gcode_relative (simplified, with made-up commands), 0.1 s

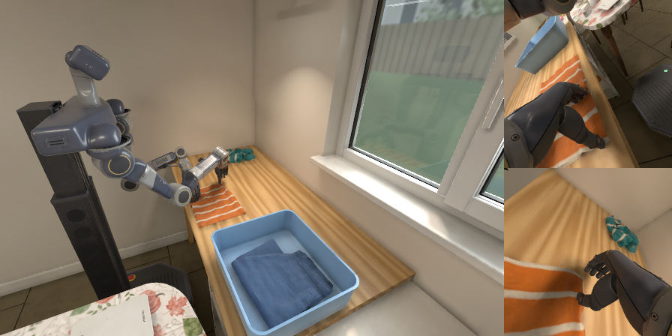R 527 129 851, 0 0 -100, 28 96 0, 46, tips 15 16 124, 21 77 125, 4 77 125, -13 78 122, -28 80 109. L 339 87 815, 0 0 -100, -7 100 0, 96, tips 16 8 124, 21 -105 124, 4 -103 125, -13 -99 122, -27 -100 105. Base. Camera 208 -1024 1542, 37 81 -46, 91 -42 0

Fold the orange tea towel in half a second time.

T1 G91 G1 X0.0 Y0.0 Z0.0 A0.0 B0.0 C0.0 S46.3
T2 G91 G1 X0.8 Y1.2 Z-0.6
T2 M100 (index) 0.0 3.0 2.4
